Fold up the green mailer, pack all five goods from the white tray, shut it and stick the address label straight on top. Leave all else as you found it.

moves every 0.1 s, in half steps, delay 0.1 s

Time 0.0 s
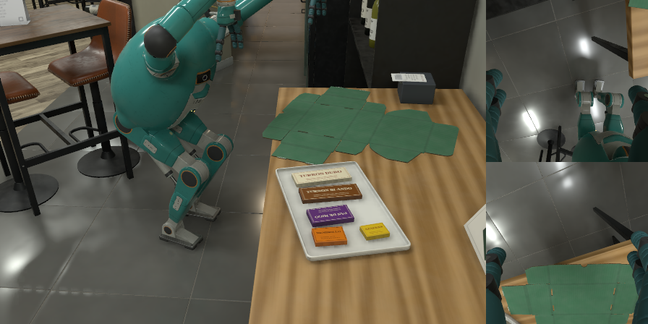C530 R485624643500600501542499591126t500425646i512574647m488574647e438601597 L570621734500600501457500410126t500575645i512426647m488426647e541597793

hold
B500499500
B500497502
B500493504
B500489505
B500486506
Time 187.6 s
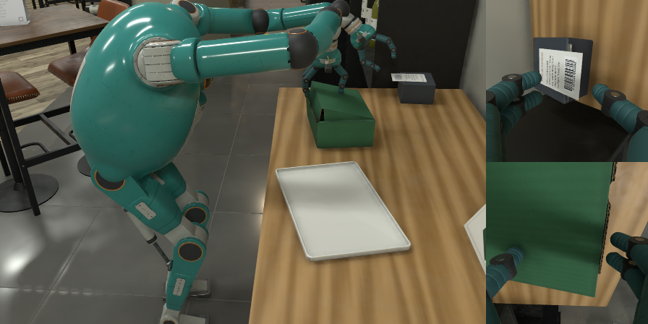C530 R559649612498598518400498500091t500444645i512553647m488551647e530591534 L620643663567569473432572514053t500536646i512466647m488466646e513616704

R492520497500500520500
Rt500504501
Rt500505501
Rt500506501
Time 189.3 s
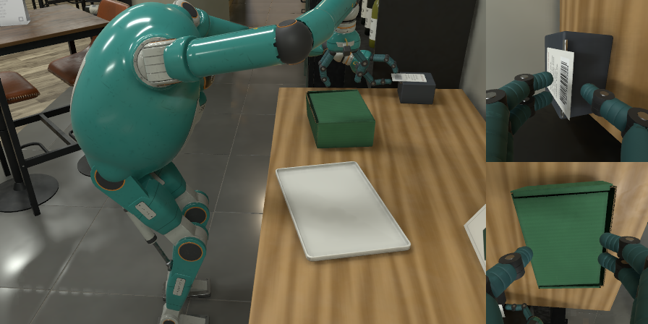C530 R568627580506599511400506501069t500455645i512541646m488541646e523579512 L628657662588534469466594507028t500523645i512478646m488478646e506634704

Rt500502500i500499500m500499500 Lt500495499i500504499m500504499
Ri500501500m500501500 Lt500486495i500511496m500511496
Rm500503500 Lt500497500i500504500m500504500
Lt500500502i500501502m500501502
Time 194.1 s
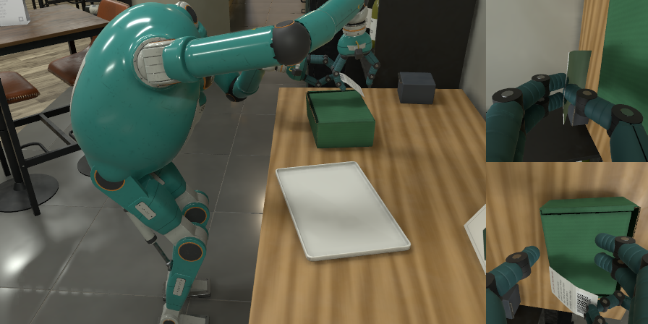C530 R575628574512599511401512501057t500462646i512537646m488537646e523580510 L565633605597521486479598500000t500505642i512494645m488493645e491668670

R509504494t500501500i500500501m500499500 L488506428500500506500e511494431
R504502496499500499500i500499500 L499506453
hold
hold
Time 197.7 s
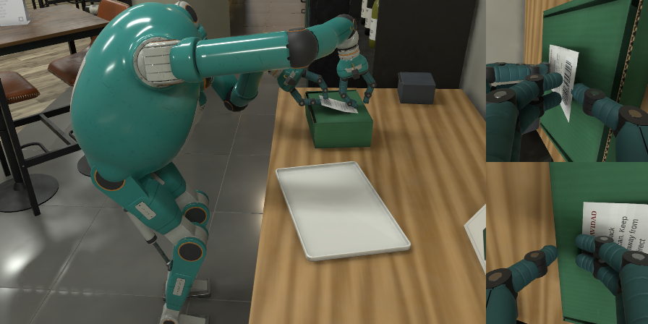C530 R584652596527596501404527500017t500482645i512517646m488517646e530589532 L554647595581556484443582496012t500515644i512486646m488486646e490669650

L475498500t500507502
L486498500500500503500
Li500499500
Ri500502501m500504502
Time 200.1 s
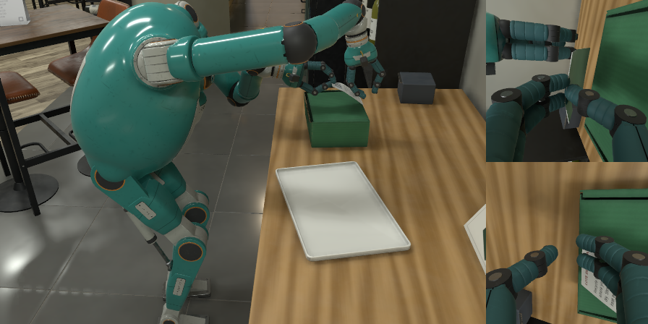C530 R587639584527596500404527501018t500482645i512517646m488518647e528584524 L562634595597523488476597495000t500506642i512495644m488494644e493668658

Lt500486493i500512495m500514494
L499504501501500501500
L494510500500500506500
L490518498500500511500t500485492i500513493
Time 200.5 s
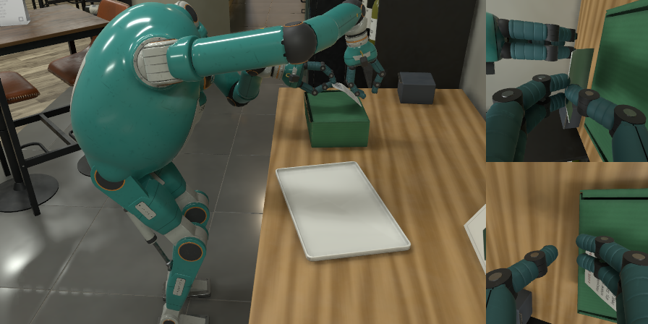C530 R587639584527596500404527501018t500482645i512517646m488518647e528584524 L562635596596524488475597495000t500507642i512495644m488495645e493668658

L493524498498500516500
L497524500500500517500
L494524500500500517500
R500502503 L492524500498502516500e499500496
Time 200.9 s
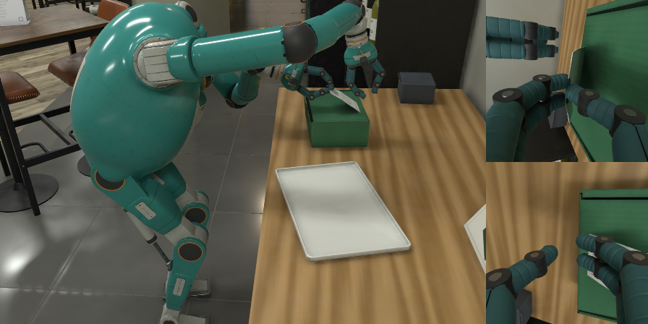C530 R587639584527596500404527501018t500482645i512517646m488518647e528584524 L561640595593535488465593495000t500507642i512495644m488495645e491669656

R493514515500502500500 L490524501500502520500
R485526528 L490522501500500523500
R482530534500502500500 L489520500500500525500
R485532534 L490518498500502525500
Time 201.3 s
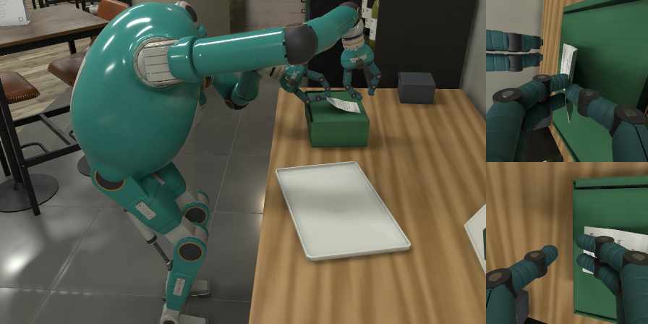C530 R585642588527596500404527502018t500482645i512517646m488518647e528585525 L558646595587548487451587494000t500507642i512495644m488494645e491669654

R488534534500502500500e507512527 L493512498500502517500
R492534530e505508526
R498528518
R500524506
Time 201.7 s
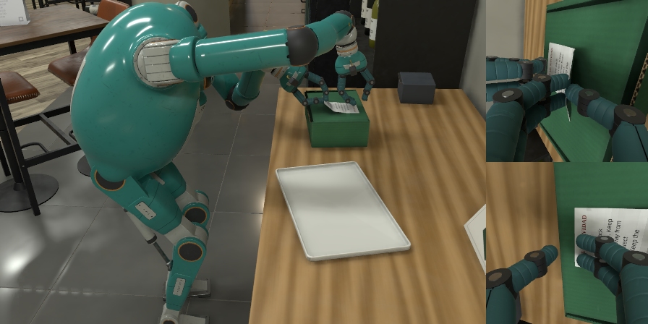C530 R583650595527596499404527503018t500482645i512517646m488518647e530587531 L557648595581556486442582495000t500507642i512495644m488494645e491669651

R500524500
R499522499
R500520497i500501501
R503518497i500503502m500504502 Li500513494m500515493
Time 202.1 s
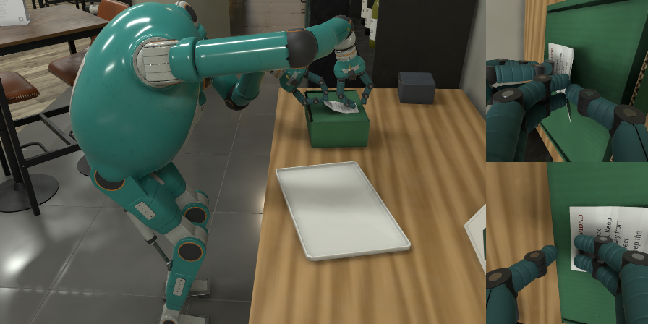C530 R582652595527596500404527503015t500482645i512515645m488514645e530589531 L557648595582556486443582495000t500507642i512495644m488494645e491668651

Rm500505503
Ri500505503m500506503
Rm500507503
Ri500506503
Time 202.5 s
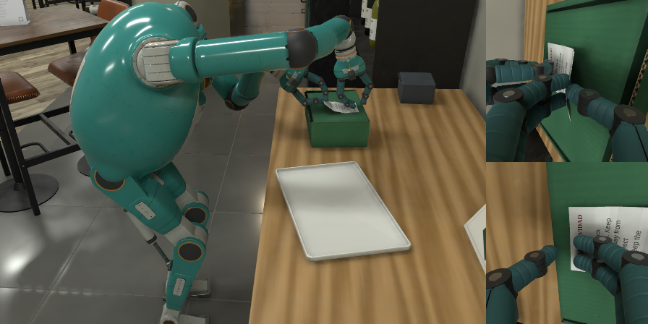C530 R582652595527596500404527503015t500482645i512515645m488514645e530589531 L557648595582556486443582495000t500507643i512496644m488495645e491669651

Ri500506504m500508504
Ri500507504m500509504
Ri500507504m500509504 Lt500489495i500509496m500511495
Ri500508504m500510504 L501498501t500497499i500503499m500503499
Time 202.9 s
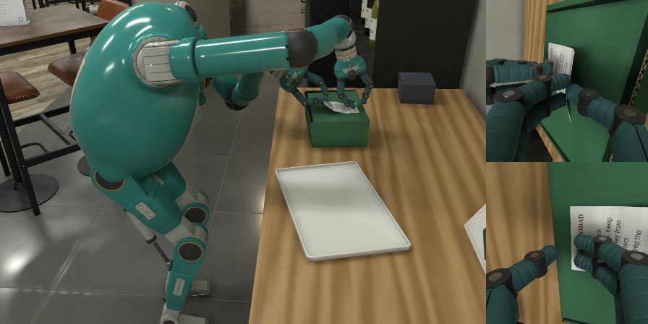C530 R582652595527596500404527503016t500482645i512515646m488515646e530589531 L557648595582556486443582495000t500507643i512496644m488495645e491669651

L501496501t500501500i500499500m500499500
Ri500508503m500510503 L503496500t500502500i500498500m500498500
Ri500509503m500511503 L501498501t500503500i500496500m500497500
L496500501t500505500i500494500m500494500
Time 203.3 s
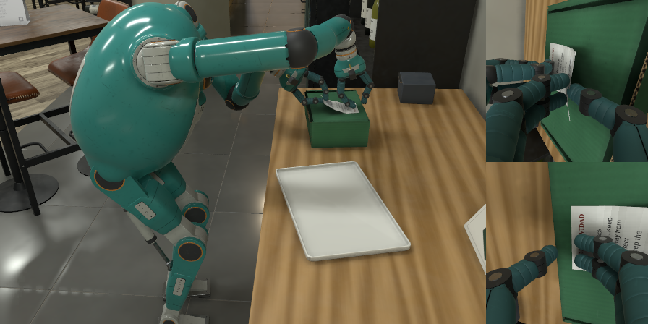C530 R582652595527596500404527503016t500482645i512516646m488515646e530589531 L557647595581556486443582495000t500509643i512494645m488493645e491668651

Rm500512503 L490500501t500508501i500492501m500493501
Ri500509503 L486498500t500508501i500493501m500493501
L484496498t500507501i500495502
Rm500511503 L487496498i500497501
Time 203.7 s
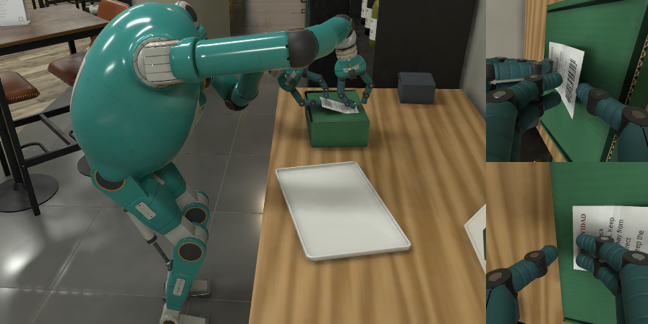C530 R583652595527596500404527503018t500482645i512518646m488517646e530589531 L556647596582556487443582495016t500519646i512486645m488486646e491669651

Ri500508503 Lt500503500i500498501
Lt500501499m500499500
hold
Ri500507503 Lt500497499i500499500
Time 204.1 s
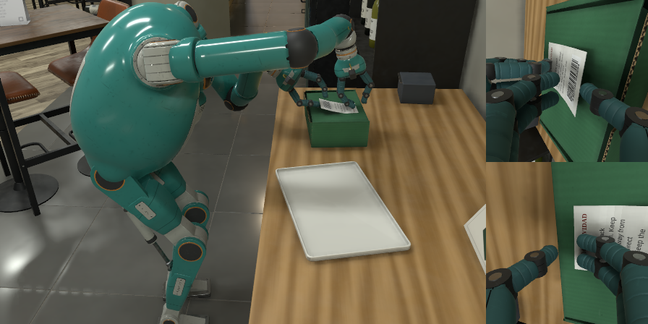C530 R583651595527596500404527503019t500482645i512518646m488518646e530589531 L554647595582556486443582495021t500522646i512484647m488484646e491669651

Lt500496500
Lt500496500
Rm500510504
L504502501
hold
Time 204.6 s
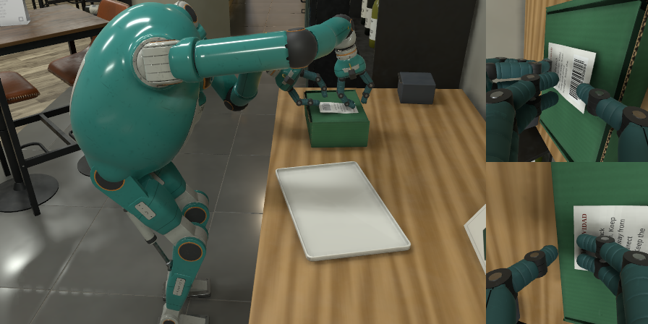C530 R582651595527596500404527503018t500482645i512518647m488517647e530589531 L554647595581556486443582495018t500518645i512483647m488484646e491669650

hold
L501500504
L494490525503506500500
L488480548507514499500
Rm500511503 L493484554518536499500t500497499i500503499m500502499e514494572
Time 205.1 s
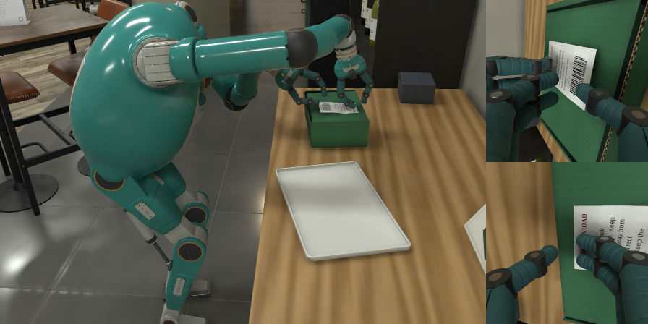C530 R582651595527596500404527503018t500482645i512518647m488517647e530589531 L553646598581556485443582496018t500518645i512483647m488484646e491669652

Ri500507503 L506496550530556499500t500498500i500502500m500501500e520484598
L513500548534566498500t500497499i500502499m500502499
L513500545534568498500t500499501i500501501m500501501
L512502544535568499500t500498500i500502500m500501500
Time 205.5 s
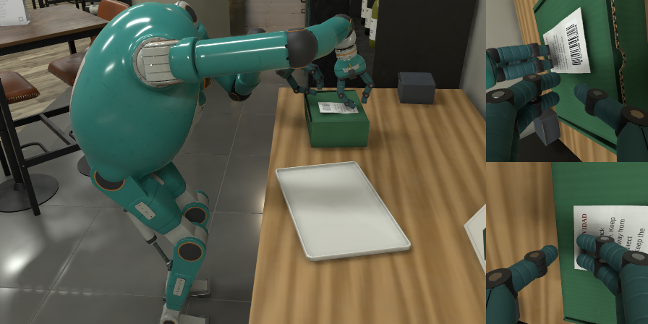C530 R583651595527596500404527503019t500482645i512518647m488518647e530589531 L553644608574559469450580532014t500516645i512485646m488485646e494666671

L513502543535568499500t500499501i500501501m500501501
L513500543534570498500t500498499i500502499m500502499
L512502541533566499500t500501500i500501500m500499500
L511518534527554499500t500501500m500501500
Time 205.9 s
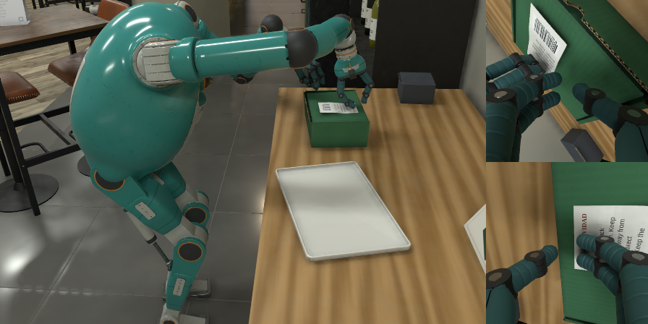C530 R583651595527596500404527503019t500482645i512518647m488518647e530589531 L554644617555569453478566572011t500514645i512487647m488486646e497656690

L508534523518538499500t500501501
L505538511511520500500
L503530503i500499500
Ri500506502 L501526499e486516497
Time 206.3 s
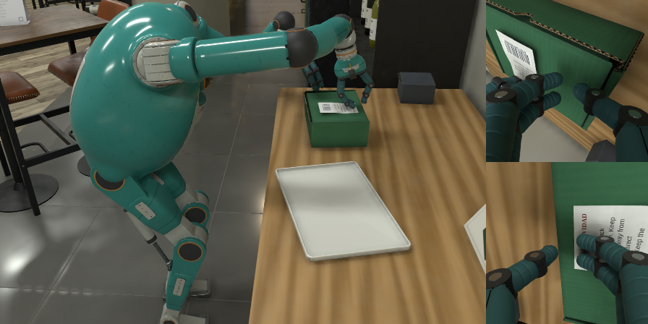C530 R583651595527596500404527503018t500482645i512518647m488518647e530589531 L555649622541576450502554584011t500515646i512487647m488487646e497651698

L501524499e486518497
L501520499
R499524499 Lt500505502
R489522497 Lt500507503
